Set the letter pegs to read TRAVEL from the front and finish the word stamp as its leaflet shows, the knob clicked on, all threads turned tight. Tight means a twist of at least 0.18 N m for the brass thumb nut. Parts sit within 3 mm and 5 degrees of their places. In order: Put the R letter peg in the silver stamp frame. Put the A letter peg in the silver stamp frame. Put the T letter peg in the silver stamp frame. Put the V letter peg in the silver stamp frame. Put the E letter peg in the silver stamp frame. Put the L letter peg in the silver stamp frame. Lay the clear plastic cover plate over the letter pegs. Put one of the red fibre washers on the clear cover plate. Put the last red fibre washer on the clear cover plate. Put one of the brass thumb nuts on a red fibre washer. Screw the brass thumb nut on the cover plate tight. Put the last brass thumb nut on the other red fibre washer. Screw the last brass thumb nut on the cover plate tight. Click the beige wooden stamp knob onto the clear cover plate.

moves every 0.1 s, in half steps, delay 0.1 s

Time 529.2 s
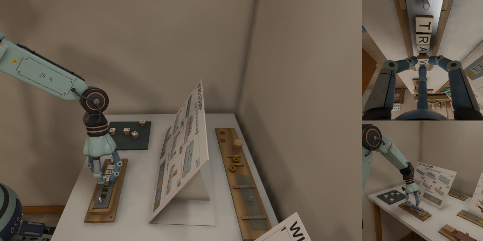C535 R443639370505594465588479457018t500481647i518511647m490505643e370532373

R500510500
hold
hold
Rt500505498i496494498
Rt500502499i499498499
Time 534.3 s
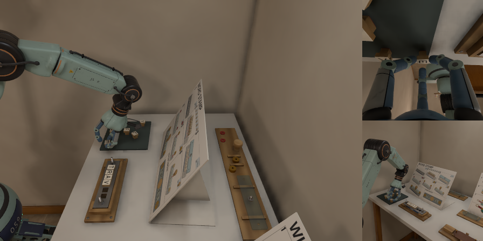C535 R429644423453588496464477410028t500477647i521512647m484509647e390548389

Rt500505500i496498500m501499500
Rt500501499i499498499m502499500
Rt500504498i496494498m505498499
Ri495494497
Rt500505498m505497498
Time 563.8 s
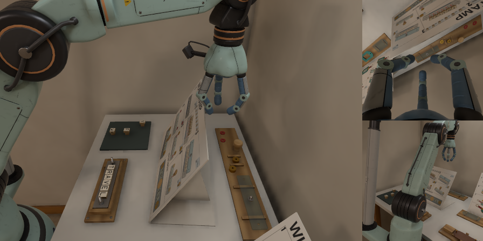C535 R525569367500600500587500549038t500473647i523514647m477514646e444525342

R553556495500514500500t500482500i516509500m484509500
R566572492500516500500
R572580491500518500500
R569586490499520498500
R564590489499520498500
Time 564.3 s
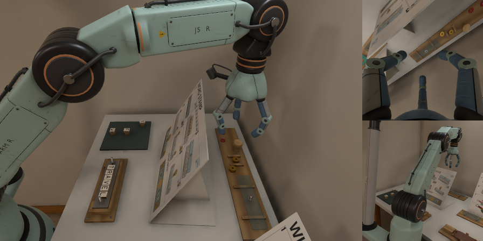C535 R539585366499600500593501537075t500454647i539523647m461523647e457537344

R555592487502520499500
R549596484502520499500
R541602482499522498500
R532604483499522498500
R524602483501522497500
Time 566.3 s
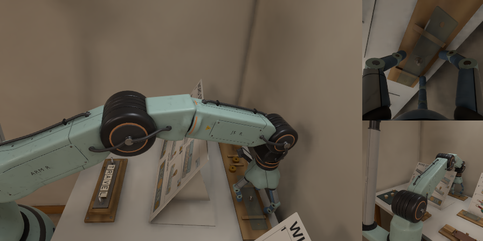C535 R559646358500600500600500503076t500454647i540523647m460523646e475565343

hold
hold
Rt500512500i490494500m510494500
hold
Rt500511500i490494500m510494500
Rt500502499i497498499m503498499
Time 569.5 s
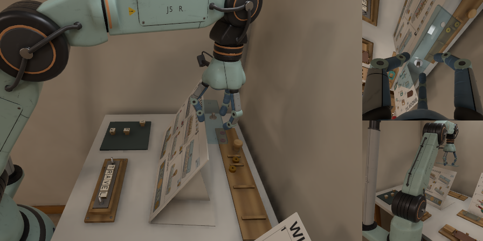C535 R521577367497600497600503499056t500462647i530517646m470517646e444525342

R398528506502496499500
R407544506504496500500
R411558503504496500500
R417564502504498500500
R418568504504498500500
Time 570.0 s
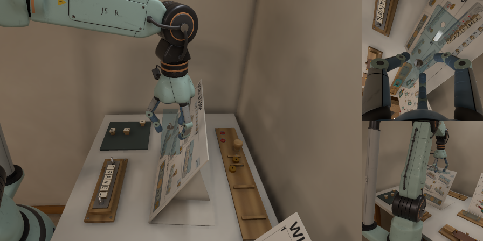C535 R495588368500600499600500503056t500462647i530517646m470517646e419511335

R419568505
R420566507502498499500
R418566508
R418566508
R418568508
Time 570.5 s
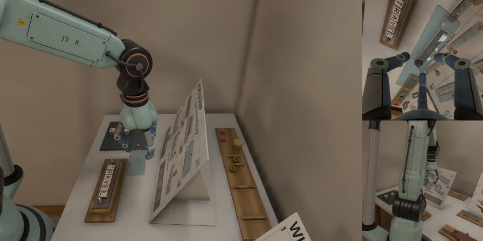C535 R473607370502600501600498504056t500462647i530517646m470517646e406508329

R418566508499502503500
R418564508
R421566509
R433560509
R449550505
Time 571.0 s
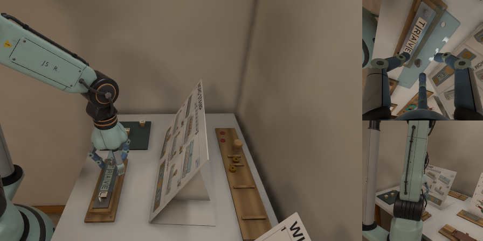C535 R451625372501600500600499503056t500462647i530517646m470517646e402507326

R469540503
R485532502
R496522500
hold
hold
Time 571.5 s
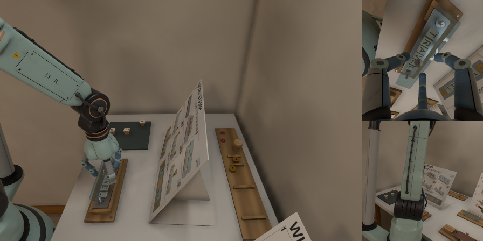C535 R446634373500600500600500503056t500462647i530517646m470517646e406508329

hold
R501502502498502501500
R500506504498502504500
R501508506500500504500
R500510504
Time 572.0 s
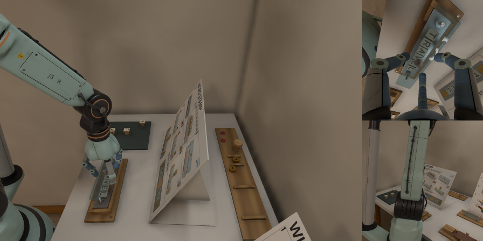C535 R446635374499600500600501503056t500462647i530517646m470517646e407508330

R500512500
R500512500
R500510500
R500510500
R500512500
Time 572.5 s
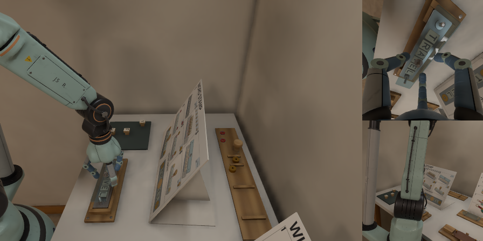C535 R446638374498600500600502503056t500462647i530517646m470517646e409509332

R500512500
R500510500
R500510500
R500508500
hold
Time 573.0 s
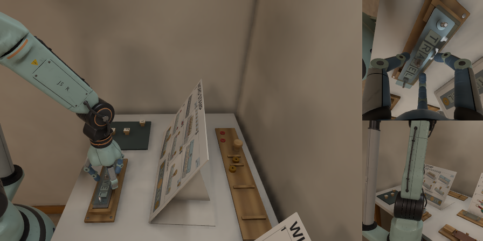C535 R446641374498600500600502503056t500462647i530517646m470517646e412509334

hold
hold
R500500500498502501500t500505499i499497500m501497500
Rt500501500i499500500m501500500
R500500500500500500500t500498500i502501500m498501500
Rt500496500i504502500m496502500
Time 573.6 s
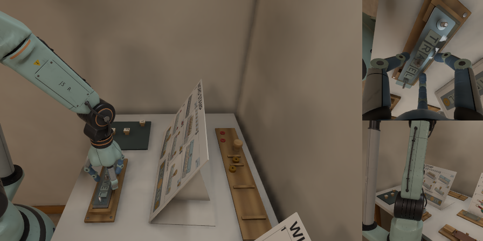C535 R446641374498600499600502502057t500461647i530518646m470518646e412510335

Rt500492500i509505500m491505500
Rt500493499i509504500
Rt500496499i506503500
Rt500500499
R500494500t500501500
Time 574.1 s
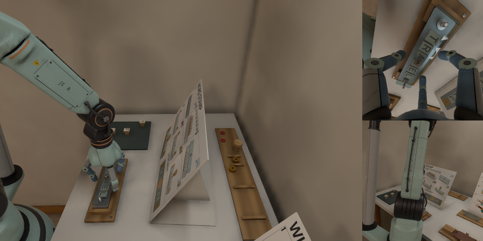C535 R446641374498600500600502502076t500453646i539523646m461523646e412510335

R500484500
R503468501
R510454505
R514454508
R515466509
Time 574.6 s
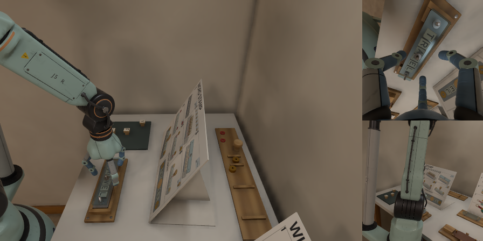C535 R447633374498600500600502502076t500454646i539523646m461523646e408508331

R511480507
hold
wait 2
Rt500498501i502501501m498501501
Rt500490503i510505503m490505503
Rt500478503i520512503m479512503
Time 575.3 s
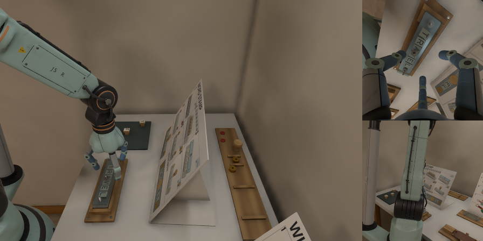C535 R449630376498600500600502502078t500452647i541523647m460524647e407508329

Rt500473501i526515500m474515500
Rt500478498i522513497m478513497
Rt500485497
Rt500491497
hold
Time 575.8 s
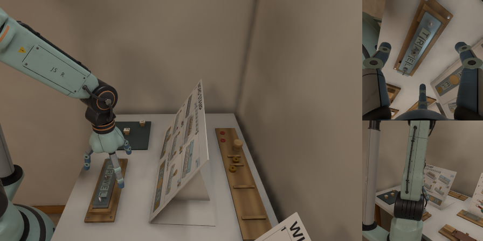C535 R449630376498600500600502502142t500420647i569540647m430540647e407508329

Rt500498500
Rt500501500
R504494500t500514500i489494500m511494500
R512484500500502500500t500513500
R526470500500504500500t500511500i490494500m510494500
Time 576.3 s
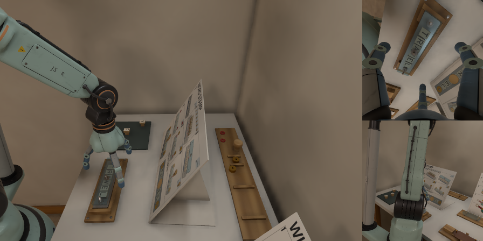C535 R449629375498600500600502502134t500425647i565537647m435538647e406508329

R547452499500508500500t500507500i491494500m509494500
R564438498500512500500t500506500i490494500m510494500
R573432497500514500500t500505500i490494500m510494500
R578428497500514500500t500505500i490495500m510494500
R578428497498514501500t500507500i490494500m510494500
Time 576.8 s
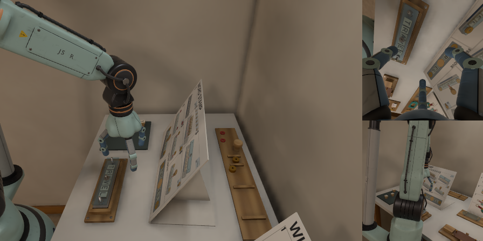C535 R464614375498600501600502492103t500437647i550529647m450529647e406508329

R578426494498516501500t500508500i490494500m510494500
R578426494500516500500t500509500i490494496m510494496
R577426492500516500500t500509500i490494492m510494492
R577428492498518501500t500509500i489494488m511494488
R580428493499520498500t500509498i490494489m510494489
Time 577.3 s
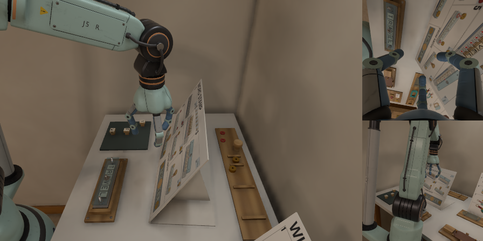C535 R485593373497600501597504478070t500449647i534519641m466519641e412509332

R581430495499524498500t500512492i490495493m510495493
R585434493500530500500t500512489i495497497m505497497
R592444493500538500500t500512488i495497499m505497499
R594460492497542499500t500511493
R594474492497546499500t500508496i498499500m502499500
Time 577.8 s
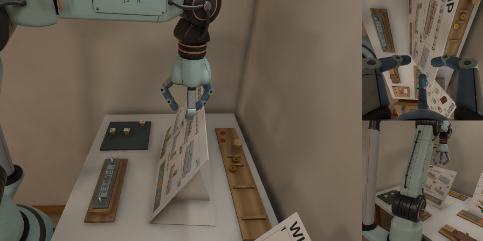C535 R508576371497600502588504452041t500468635i523513632m477513632e427515338

R578488494498542501500t500505500
R553500495498530501500t500495503i497498499m503498499
R527504498497516499500t500494502i499500500m501500500
Rt500504499
Rt500506498i501501501m499501501
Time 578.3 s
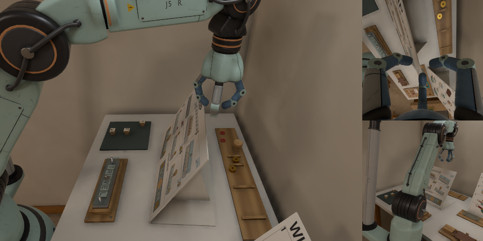C535 R523573370496600501571503430036t500468635i520512632m480512632e444525342

Rt500506498
hold
B500501500
B500505500
B501509500
B502514500
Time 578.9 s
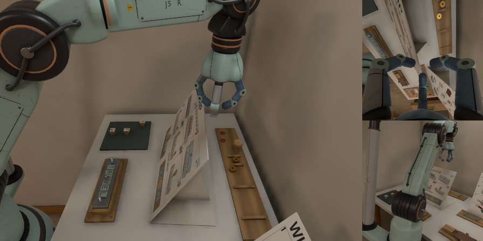C535 R523573370497600501571503430033t500475633i521512633m479512633e444525343

B503518500
B503522500
B504525500
B505529500
B505532500
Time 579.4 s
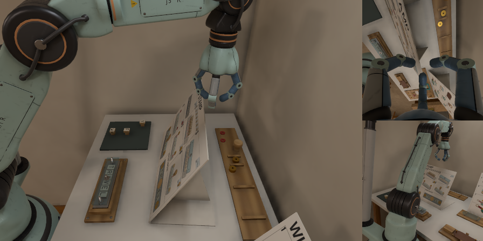C535 R523573381497600501571503430033t500475633i521512633m479512633e443525353

B505534500
B505536500
B505538500
B506538500
B506537500
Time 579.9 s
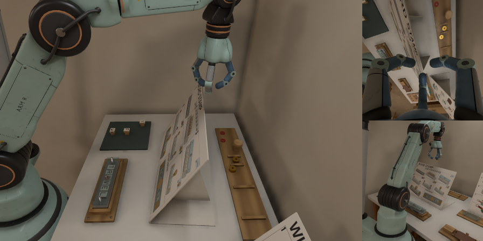C535 R522573400497600501571503430033t500475633i521512633m479512633e443525372

B506537500
B505536500
B505534500
B505531500
B504529500
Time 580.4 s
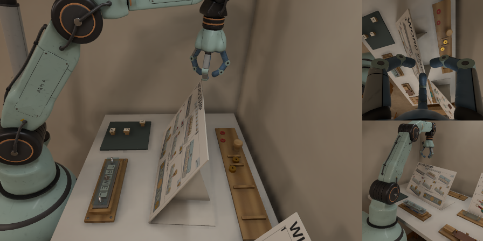C535 R522573420497600501571503430033t500475633i521512633m479512633e443525392

B504525500
B503523500
B503518500
B502514500
B501509500
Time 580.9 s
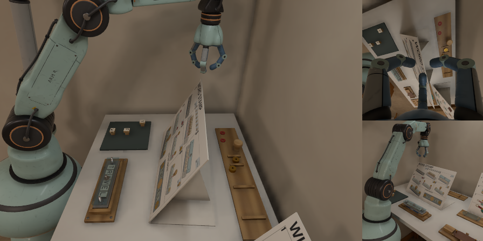C535 R522573434497600501571503430033t500475633i521512633m479512633e443525406

hold
hold
hold
hold
hold
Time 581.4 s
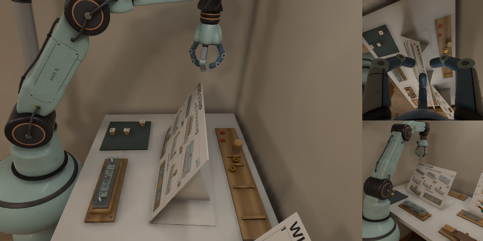C535 R522573435497600501571503430033t500475633i521512633m479512633e443525408

hold
hold
R506506499502502499500
R515516498502508499500
R533534496503518501500
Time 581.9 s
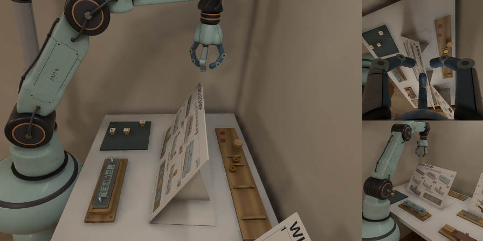C535 R522574435497600501571503430033t500475633i521512633m479512633e443525408

R550552497506530501500
R560568498504534500500
R561578500502534499500
R549586500502524499500
R539594499500516500500
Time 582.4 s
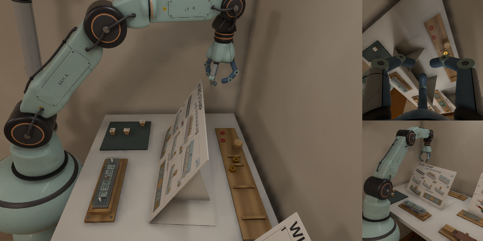C535 R535588435497600505551506414033t500475633i521512633m479512633e454534409

R530596496
R525600494
R517598494497496499500
R516602495497494499500
R514600496497494499500
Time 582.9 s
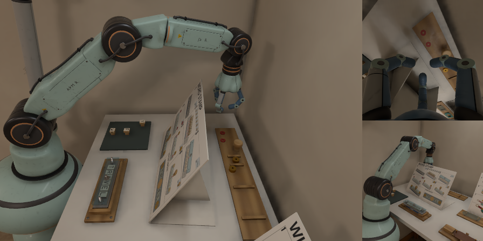C535 R543615434497600504546505411033t500475633i521512633m479512633e462544410

R513598494497494499500
R510590494497494499500
R509578495498494501500
R505556497
R502536499
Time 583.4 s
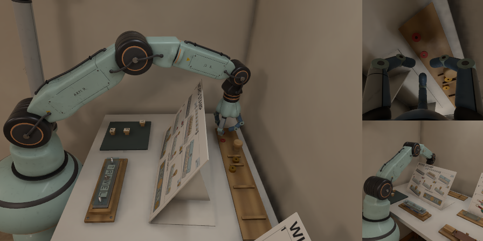C535 R547640433496600502551504414033t500475633i521512633m479512633e468554411

R500516500
hold
hold
hold
R500506500
R500516500
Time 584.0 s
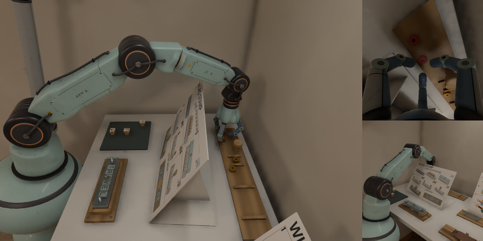C535 R547645432496600502551504414033t500475633i521512633m479512633e469556411

R500524500
R502526499
R502524499
R500518500
R498510501
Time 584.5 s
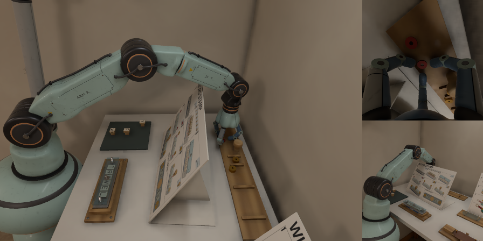C535 R547650432496600502551504414033t500475633i521512633m479512633e471558412

hold
R500502500
hold
hold
hold
R500504500i501499500
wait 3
Rt500505500i497498501m504497500
hold
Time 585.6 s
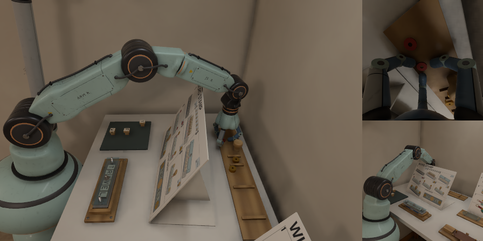C535 R547652432496600502551504414032t500476633i521512632m479512633e471559412

Ri496498501m504497500
Rt500504500i496498500m505498500
Ri496497500m505498500
Rt500503500i496497500m505498500
Rt500504500i496498501m505497500
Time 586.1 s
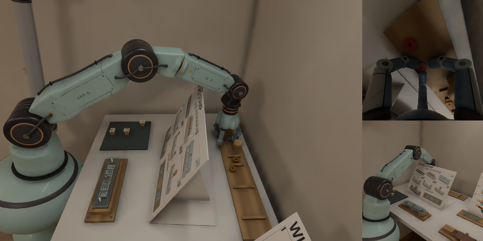C535 R547652432496600502551504414020t500482633i517510632m486508633e471559412

Rt500499500i496498501m500499500
Ri496498500m499500499
Ri495497499
Ri495497500
Rt500501500i499500500
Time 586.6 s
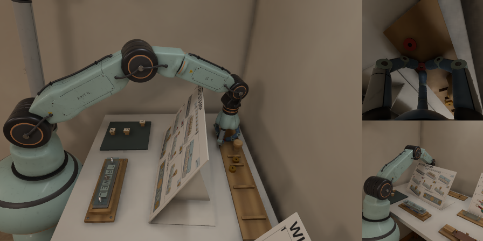C535 R547652432496600502551504414016t500482633i512507632m486508632e471559412

Rt500503498i498499498m503498498
Rt500504498i497498497m505497497
hold
hold
R500488500
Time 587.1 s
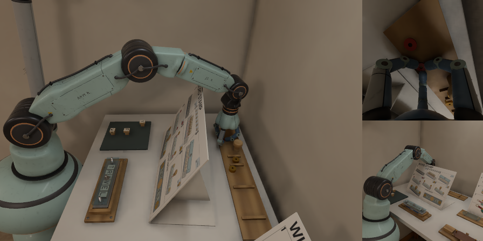C535 R547652432496600502551504414016t500482633i511506632m486509632e471559412

R500472500
R501446497
R499426494
R499406487500498500500
R497396480500496500500
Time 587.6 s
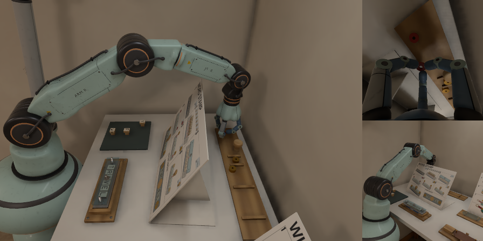C535 R547639431496600502551504414016t500482633i511506632m486509632e469554411

R494392478500496500500
R490390476
R484394474498496501500
R479394473
R466398472501496502500
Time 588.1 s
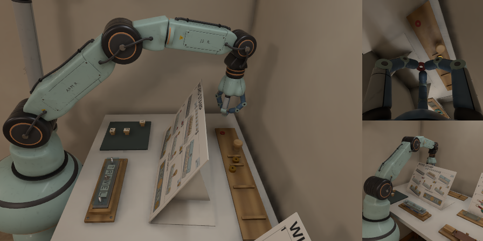C535 R544609425497600501554503416016t500482633i511506632m486509632e462543407

R458400470501496502500
R451404469498496501500
R446410470498496501500
R447416471
R452428476501498502500
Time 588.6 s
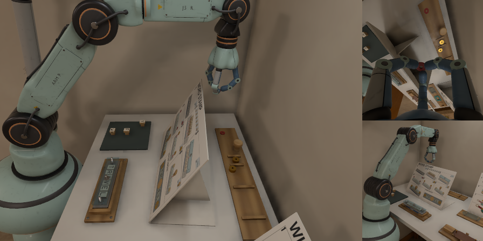C535 R531583417497600501557503418016t500482633i511506632m486509632e450529402

R465450482
R479472489499498503500t500504497i496499498
R491488496
hold
hold
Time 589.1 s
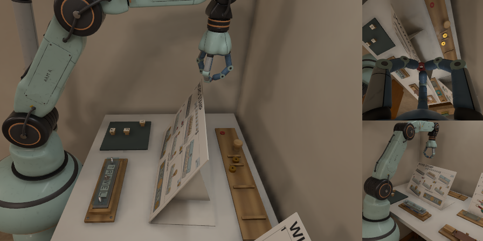C535 R525573413496600501558504419016t500482632i511507632m486509632e442524400

hold
B495500500
B483500500
B470501500
B465501500
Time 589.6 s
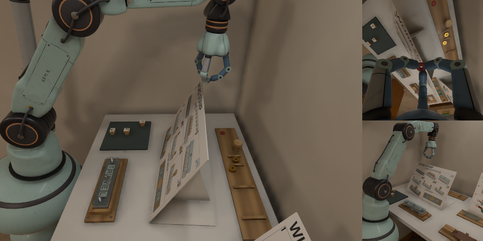C535 R521574413495600501558504419016t500482632i511507632m486509632e440524400

B471501500
B486500500
R510506501500500500500
hold
hold
